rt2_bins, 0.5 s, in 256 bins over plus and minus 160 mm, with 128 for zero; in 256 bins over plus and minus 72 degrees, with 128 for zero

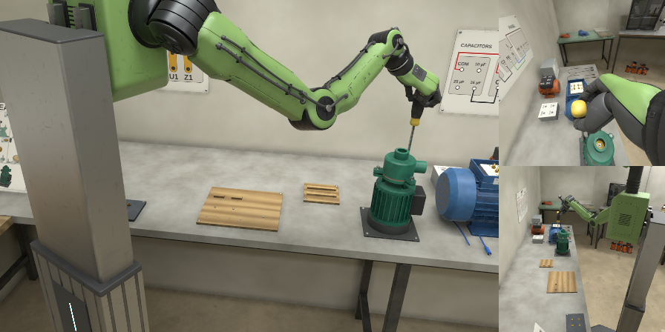R 689 -451 384, 56 16 -82, 15 -99 -9, 26, tips 14 27 124, 24 67 125, 6 68 124, -10 43 56. Base. Camera -530 -760 767, 72 52 -46, 60 -80 2

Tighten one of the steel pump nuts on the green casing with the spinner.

0 127 128 128 129 126 127 224 128 126 129 128 128 128 128 128 128 128 128 128 128 128 128
